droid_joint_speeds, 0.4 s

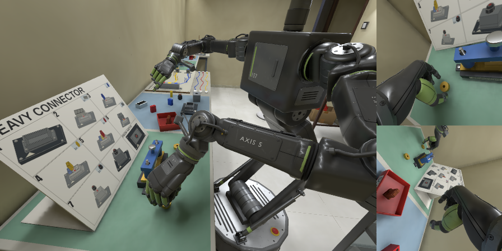R joints 78 82 -81 124 80 -32 -34, 471 -255 175, 58 -5 -81, 32 93 17, 33, tips 15 13 124, 15 80 126, 6 43 74, -10 40 66, -22 39 60. L joints 63 52 -77 108 37 -75 75, 521 238 37, 0 -1 -100, -97 -24 0, 26, tips 15 -19 124, 16 -75 125, 6 -44 75, -10 -40 66, -21 -39 60. Torso joints 387. Base. Camera 552 530 427, -26 -82 -51, -96 28 2

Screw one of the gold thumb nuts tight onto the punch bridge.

[0.00, 0.00, 0.00, 0.00, 0.00, 0.00, 0.00, 0.65, 0.000, 0.000, 0.000, 0.000, 0.000, 0.000, 0.000, 0.000, 0.000, 0.000, 0.000, 0.000, 0.000, 0.000, 0.000, -0.08, -0.02, -0.02, -0.04, -0.08, 0.06, 0.03, 0.73, 0.000, 0.000, 0.000, 0.000, 0.000, 0.000, 0.000, 0.000, 0.000, 0.000, 0.000, 0.000, 0.000, 0.000, 0.000, 0.000, 0.000, 0.000, 0.000]
